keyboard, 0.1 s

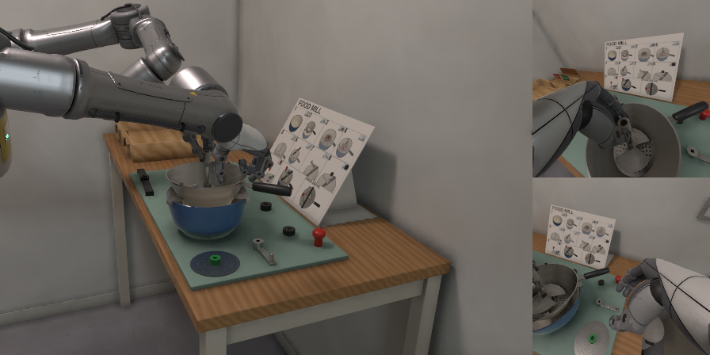R -46 322 912, -17 90 39, 92 0 40, 45, tips 14 20 134, 26 81 135, 7 81 136, -11 43 71. L -136 347 1129, 37 92 -10, -36 5 -93, 15, tips 16 -35 134, 25 -67 135, 6 -65 135, -11 -47 60. Base. Camera 560, 1 34 94, 100 -4 0

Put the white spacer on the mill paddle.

L> f10 x15
